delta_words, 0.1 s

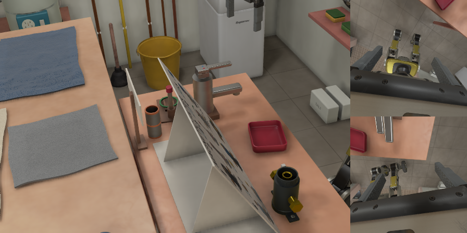R 148 613 1284, 0 100 0, -53 0 85, 110. L 430 491 1025, 0 100 0, -53 0 85, 110. Base. Camera 855, -4 59 81, 100 8 0

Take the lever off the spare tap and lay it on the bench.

hold
